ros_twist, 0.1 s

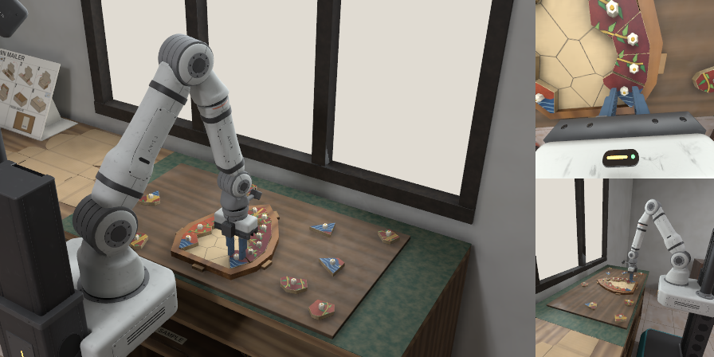R 408 -108 795, 0 0 -100, 0 -100 0, 26. Base. Camera -787 -958 1849, 74 46 -49, 53 -85 0

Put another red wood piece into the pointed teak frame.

twist: {linear: {x: 0.034, y: -0.053, z: 0.108}, angular: {x: 0.00, y: 0.00, z: -0.16}}
gripper: {position: 0.026}
cmd_vel: {linear: {x: 0.000, y: 0.000}, angular: {z: 0.00}}
